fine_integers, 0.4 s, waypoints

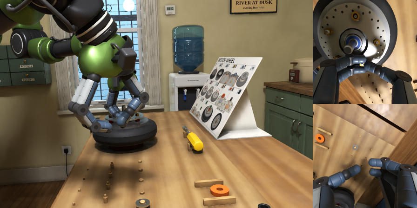R 445 -382 169, 0 0 -100, -85 -52 0, 16, tips 0 -17 130, 12 16 131, -12 16 131. L 449 -56 105, 0 0 -100, 88 -48 0, 0, tips 0 7 128, 12 -6 129, -12 -4 129. Base. Camera 486 -800 284, 7 98 -18, 100 -8 -4
44466,-38220,16876,27403,-15345,-39,1578,0,-1723,12964,1152,1559,13063,-1151,1571,13080,44928,-5555,10501,26989,16008,-11,0,0,668,12760,1151,-609,12906,-1151,-417,12902,0,0,0

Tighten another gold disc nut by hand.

44463,-38210,16886,27400,-15341,-33,1650,0,-1670,12991,1152,1549,13070,-1151,1596,13094,44794,-5415,10750,26169,17386,-21,0,0,825,12773,1152,-861,12960,-1151,-818,12953,-9,8,1
